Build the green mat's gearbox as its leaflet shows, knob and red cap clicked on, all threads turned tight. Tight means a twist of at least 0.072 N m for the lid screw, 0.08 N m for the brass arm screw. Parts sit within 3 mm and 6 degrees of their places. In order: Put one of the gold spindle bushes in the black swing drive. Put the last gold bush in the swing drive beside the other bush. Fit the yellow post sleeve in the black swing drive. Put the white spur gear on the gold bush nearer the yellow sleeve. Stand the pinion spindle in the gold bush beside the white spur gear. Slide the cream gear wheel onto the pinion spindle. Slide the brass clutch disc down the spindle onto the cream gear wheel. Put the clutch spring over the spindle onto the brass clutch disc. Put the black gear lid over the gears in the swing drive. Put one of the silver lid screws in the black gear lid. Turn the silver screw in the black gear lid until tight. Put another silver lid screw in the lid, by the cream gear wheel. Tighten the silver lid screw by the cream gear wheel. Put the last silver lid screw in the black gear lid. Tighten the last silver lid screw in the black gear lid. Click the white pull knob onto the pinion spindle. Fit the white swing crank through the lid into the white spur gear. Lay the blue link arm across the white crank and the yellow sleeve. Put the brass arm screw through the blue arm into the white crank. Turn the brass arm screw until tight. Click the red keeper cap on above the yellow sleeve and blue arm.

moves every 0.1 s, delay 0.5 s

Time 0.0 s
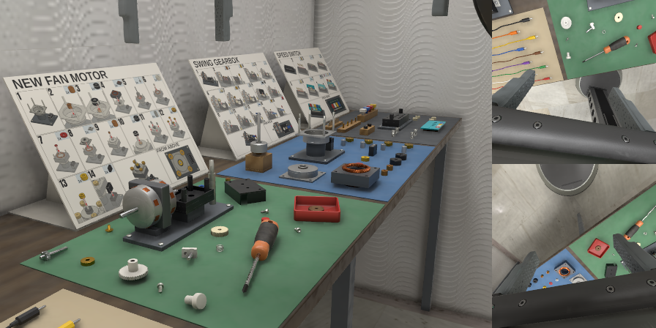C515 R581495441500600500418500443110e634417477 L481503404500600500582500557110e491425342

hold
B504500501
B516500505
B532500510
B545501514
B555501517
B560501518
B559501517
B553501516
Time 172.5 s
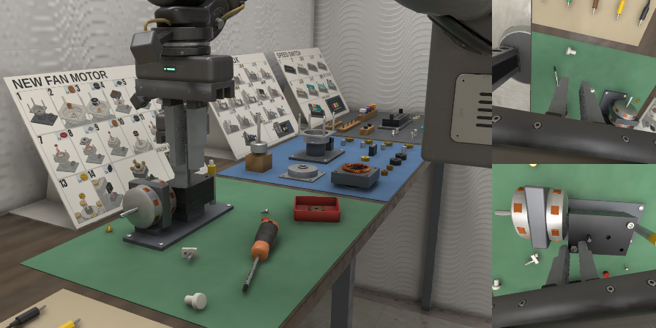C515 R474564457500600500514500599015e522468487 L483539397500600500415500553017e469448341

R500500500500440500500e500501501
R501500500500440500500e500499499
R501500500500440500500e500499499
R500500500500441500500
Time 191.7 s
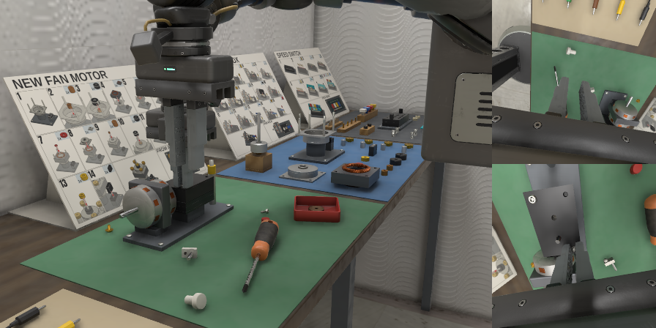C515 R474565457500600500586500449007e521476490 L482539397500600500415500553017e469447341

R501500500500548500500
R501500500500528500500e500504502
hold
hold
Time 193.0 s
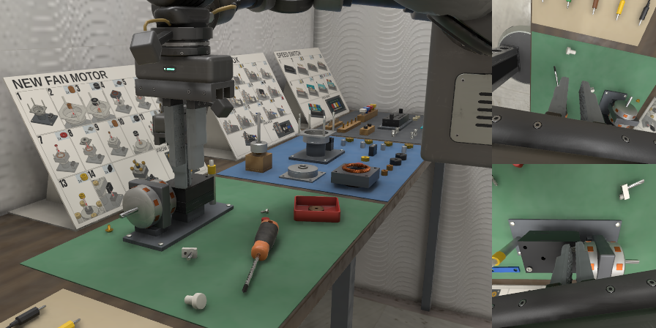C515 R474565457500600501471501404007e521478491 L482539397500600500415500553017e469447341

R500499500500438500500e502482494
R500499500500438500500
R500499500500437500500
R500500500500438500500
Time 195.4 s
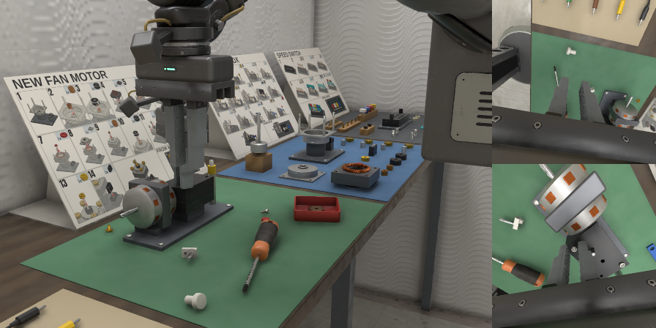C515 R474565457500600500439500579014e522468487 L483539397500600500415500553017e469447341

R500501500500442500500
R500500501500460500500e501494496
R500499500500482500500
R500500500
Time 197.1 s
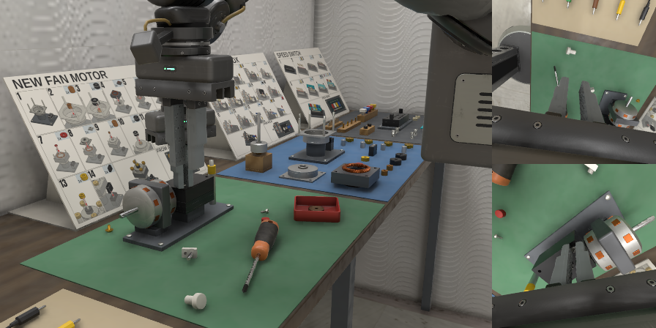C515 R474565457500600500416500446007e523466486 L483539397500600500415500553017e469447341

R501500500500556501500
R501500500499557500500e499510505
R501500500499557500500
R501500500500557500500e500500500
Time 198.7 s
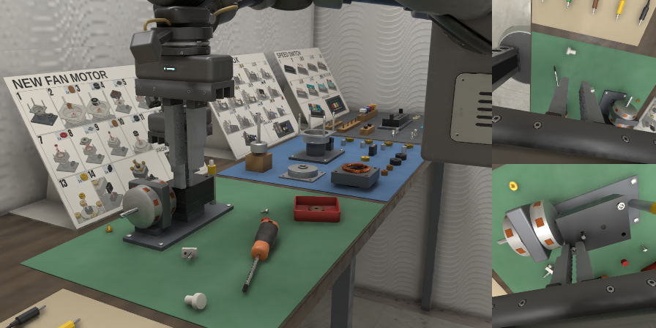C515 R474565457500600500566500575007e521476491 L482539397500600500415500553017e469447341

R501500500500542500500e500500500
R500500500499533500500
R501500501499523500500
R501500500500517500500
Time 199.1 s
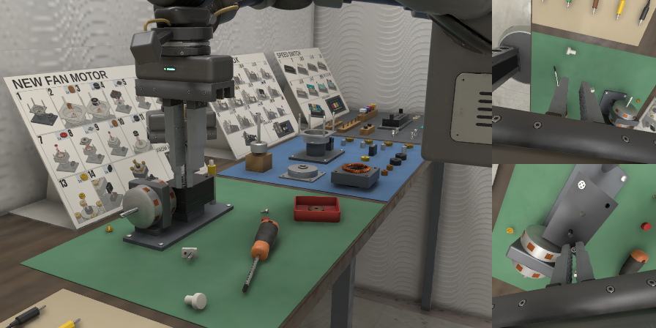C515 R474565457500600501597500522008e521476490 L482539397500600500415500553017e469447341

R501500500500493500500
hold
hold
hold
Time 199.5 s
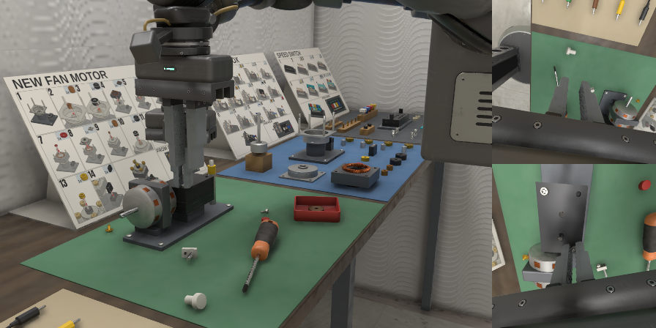C515 R474565457500600500597500474007e521476490 L482539397500600500415500553017e469447341

hold
R500500500500519500500e500498498
R500500500500537500500
R500500500500550500500e500499499
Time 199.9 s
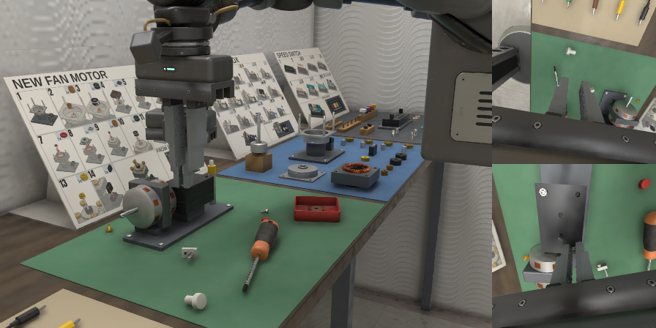C515 R474565457499600500597501476007e521476491 L482539397500600500415500553017e469447341

R500500500500552500500e500500500
R501500500500552500500e500497498
R500500500500548500500
R500500500500533500500
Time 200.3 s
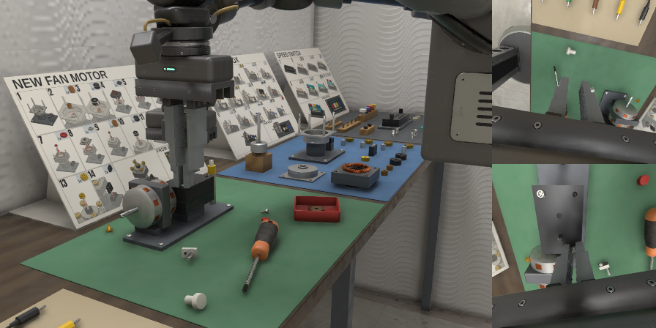C515 R474565457499600500593501464007e521476491 L483539397500600500415500553017e469447341

hold
hold
hold
R500500500500500500510
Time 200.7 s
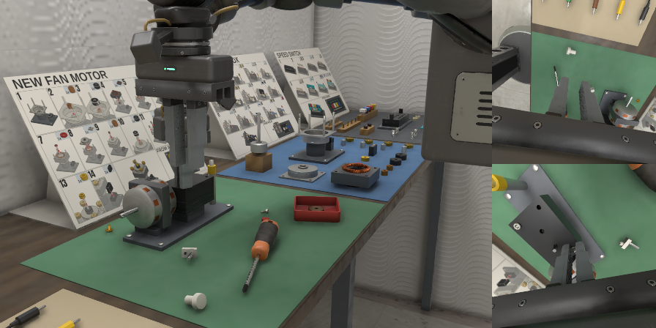C515 R474565457499600501552501414007e521476490 L483539397500600500415500553017e469447341

R500500500500500500509
hold
hold
hold
hold
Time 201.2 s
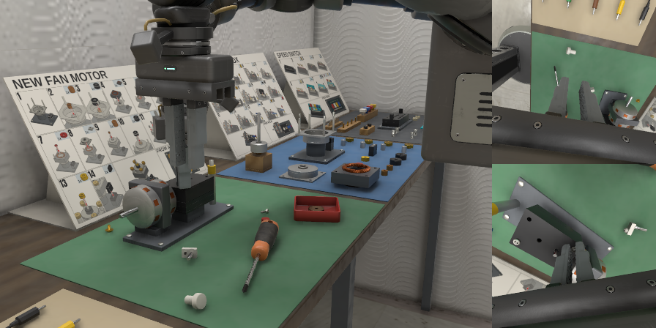C515 R474565457500600501533501406007e521477490 L483539397500600500415500553017e469447341

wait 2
R501492500e502487500
R501483500e503479499
R501471500500499500500e505472500
R503466501500496500500e506473502
R506471504500486500500
R512483507500475500500
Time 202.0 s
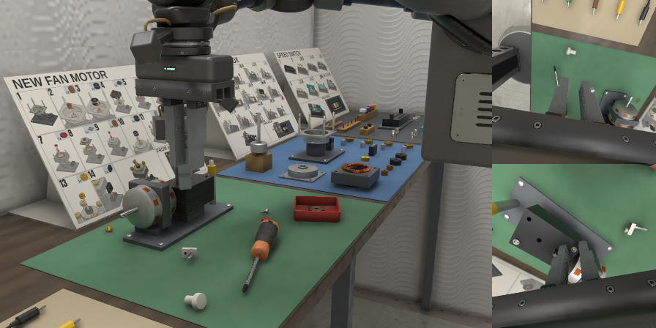C515 R474565457500600501533501406016e521477490 L483539397500600500415500553017e469447341

R517499511500461500500
R522510514500451499500
R525518515500445499500
R527520515500442499500
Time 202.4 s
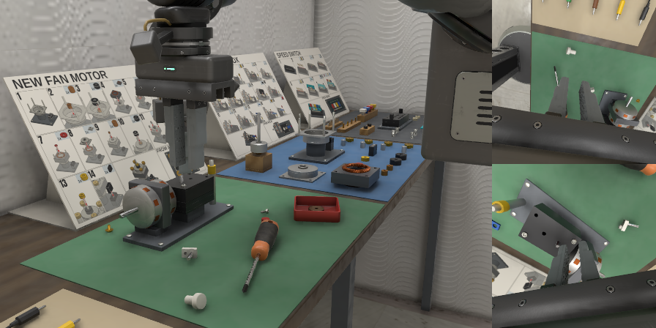C515 R474556457500600501535501406016e523468490 L483539397500600500415500553017e469447341

R526521515500441500500
R526520515500442500500
R526521516500441500500
R526520516500442499500e507496515
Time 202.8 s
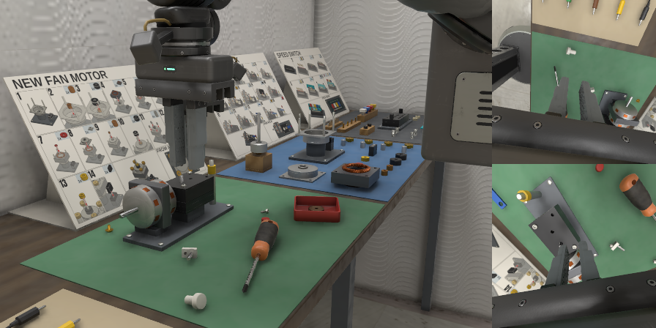C515 R480554461499600501572501430016e526463497 L483539397500600500415500553017e469447341

R526520516500442499500e506496512
R526520515500442499500e505496509
R525520515500444500500
R524519514500448500500e505506515
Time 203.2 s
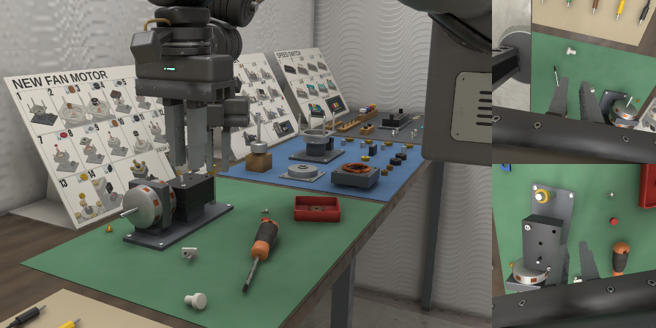C515 R490562466499600500600501499016e528462505 L483539397500600500415500553017e469447341

R519514511499459500500e504512516
R513510507499472500500e504514517
R506504503500486500500e502509510
hold
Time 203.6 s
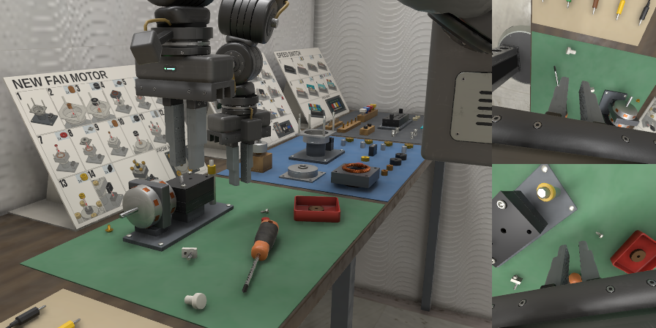C515 R499569472500600500573500568016e531461509 L483539397500600500415500553017e469447341

hold
R500500500500500500500
R500500500
hold
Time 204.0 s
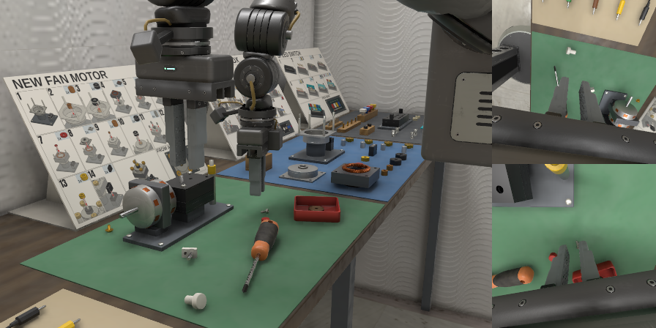C515 R507575476500600499526501597016e532464515 L483539397500600500415500553017e469447341

R500506500
R500517500500499500500
R500525500500498500500
R500524500
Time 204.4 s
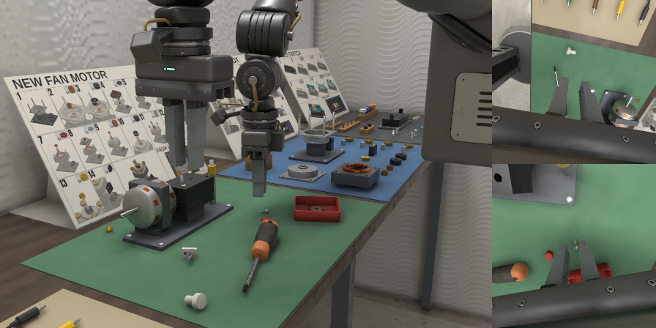C515 R507576476500600500521500598016e533466516 L482539397500600500415500553017e469447341

R500517500e497518501
Re499511502
hold
hold
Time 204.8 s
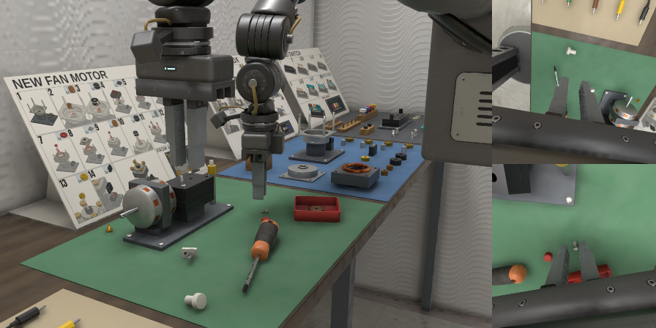C515 R507578476500600500521500598016e532468516 L483539397500600500415500553017e469447341

hold
R500500501500500500484
hold
hold
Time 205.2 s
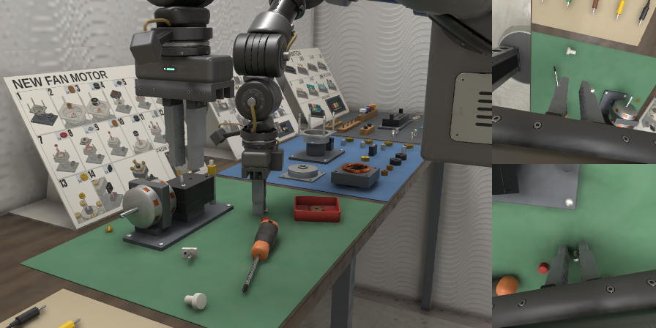C515 R507585476500600500519500598016e531474516 L482539397500600500415500553017e469447341

hold
hold
hold
hold
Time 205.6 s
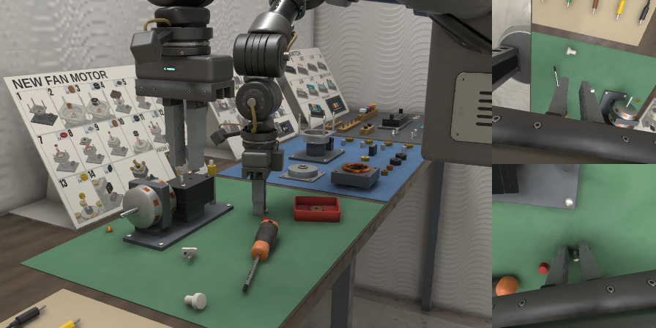C515 R507585476500600500519500598014e531475516 L482539397500600500415500553017e469447341

hold
R497487498498508502500 L501499509503500499500
R494475496495518504500 L502498521506500499500
R489465495490531506500 L503497541512500497500
R487464494485540507500 L505495558517500496500
R484463493481546506500e526493536 L505494571521500495500e491514514
R483463492479547505500e526496534 L505493575523500495500e491516517
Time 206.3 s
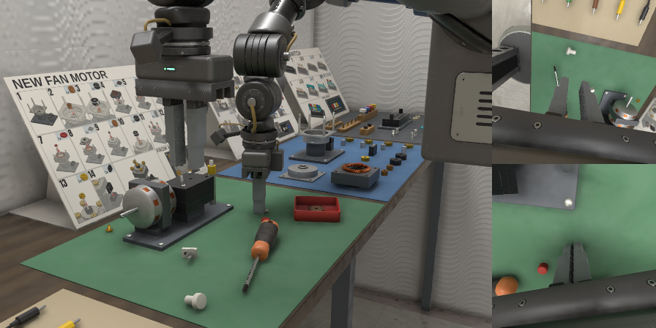C515 R507585476500600500519500598002e531474517 L483539397500600500415500553017e469447341

R483463491477547502500e526499532 L505493576524500495500e490519518
R483463492475546500500e527503532 L506492575524500495500
R483462492473545498500 L506491574524500495500
R483462493472543497500 L505492569522500496500
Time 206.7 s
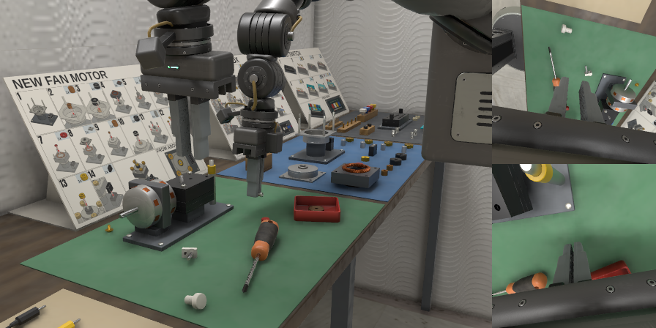C515 R504574474491599490551513585002e536470525 L484538409503599513415496553017e467450344

R485464493472540495500 L503493554518500497500
R486466493472536494500 L502495537513500498500
R489474494478527494500 L501497518
R492482495484518496500e509504508 L501499507503499499500
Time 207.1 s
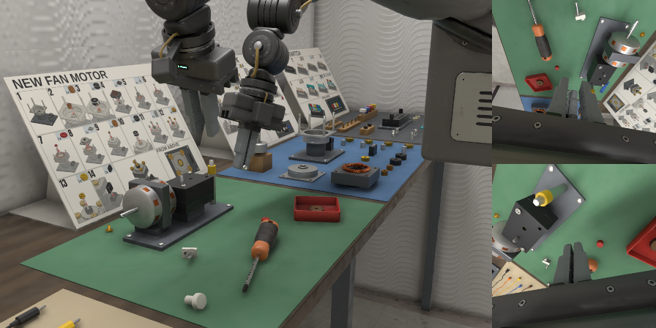C515 R498560471475593473588533534002e546469537 L486536437510591541415487551017e464456351

R496491497492509498500
hold
hold
hold
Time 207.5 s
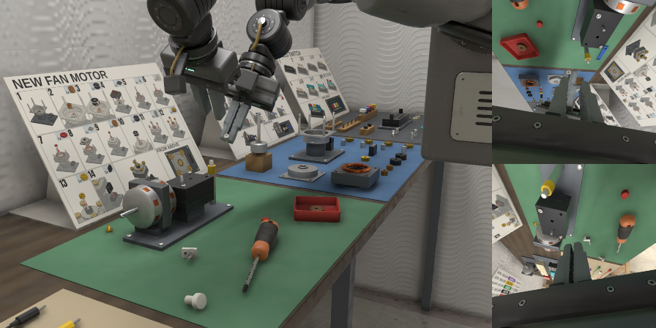C515 R492546469461582458592529473002e555473546 L488533459514579560414480547017e461465358

L501504504500501500500
L502509509501501499500
L503513513501502498500
L502513512
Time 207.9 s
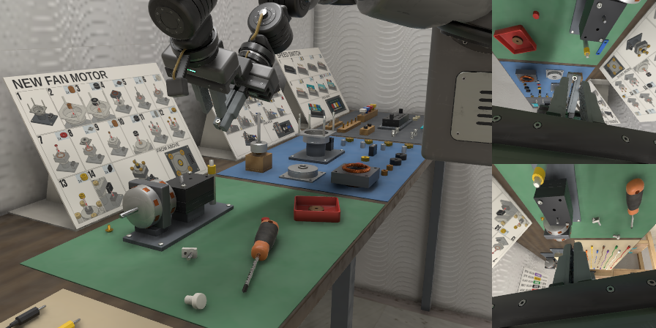C515 R489542468456577453586521454002e557473548 L488533460514577562414479546017e460466359

L501510509
L502506506
hold
hold
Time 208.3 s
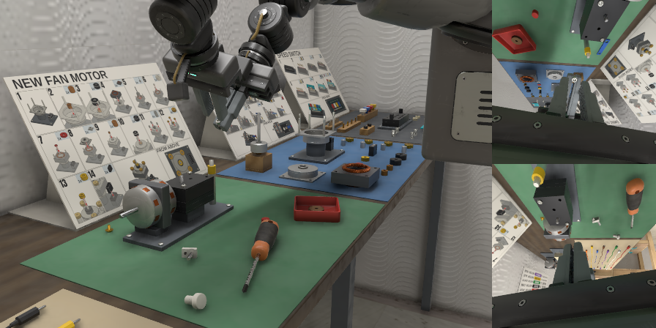C515 R490542468456577453586521454002e557473548 L488535462516577562414480546017e460468361

hold
L500500500500500500482
hold
L500500500
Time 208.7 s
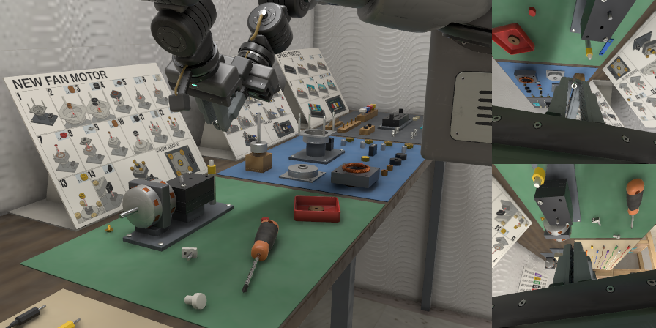C515 R489542468457577453586521454002e557473548 L489538466517576562414480547017e460471364

hold
hold
hold
hold
hold
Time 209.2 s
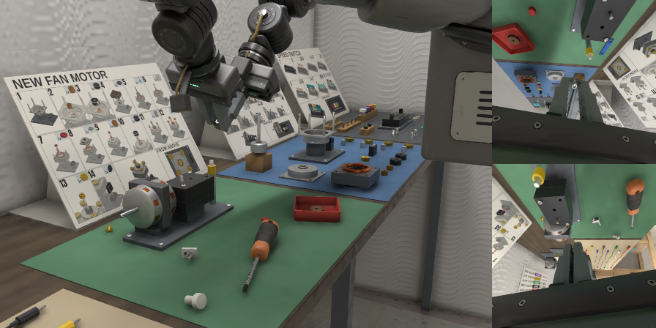C515 R489542468457577453586521454002e557473548 L489538466517576563414480547009e460471365

R500500500500500500511
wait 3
R505495504500500500504
R512486510501500499500
R526483520506500495500 L499498498498496497500
R543489529513500488500 L498495495495488491500
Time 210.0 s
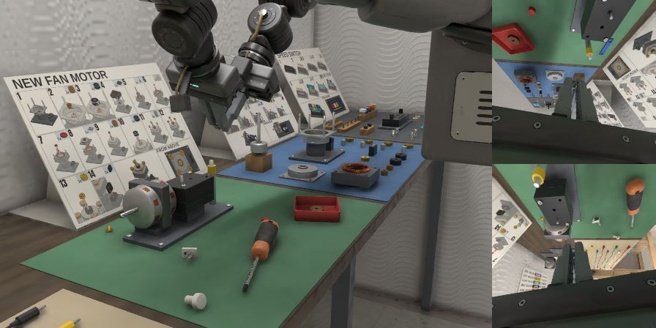C515 R489542468457577453586521454012e557474548 L489538466517576563414480547008e459471365

R558498534520500482500e514456495 L497496494491477484500e501491502
R566503537523500479500e509454489 L497502497487465476500e503493509
R567504538524500478500e506457485 L498509501484457472500
R566504538524500478500e501463482 L497512504483453471500
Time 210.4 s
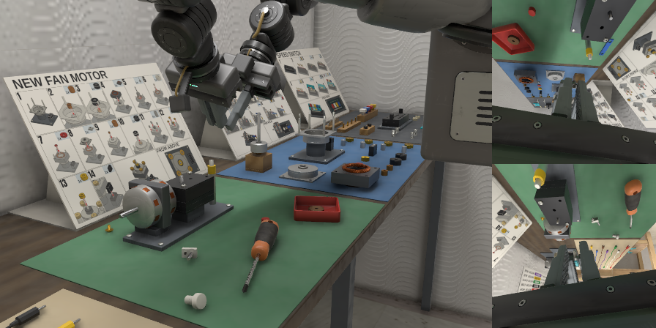C515 R491540469457577453587521454017e559472549 L489539466517576562414480547008e460471365

R556503533521500481500e498471483 L498512505483452472500
R542502525516500485500 L498512505484451473500
R525501514510500491500 L497512504484450475500
R512501506505500495500 L497512503484449476500
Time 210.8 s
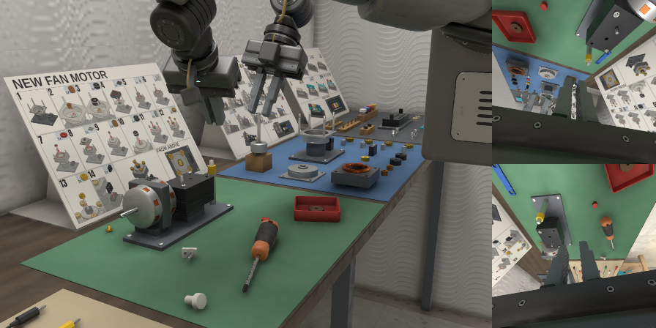C515 R510538481473592471590513458017e565458548 L488538464516579559403501524008e460469365

L497511504485448478500
R501500501 L498511504486448479500e505503523
L498512504486447481500
L498512503486446482500
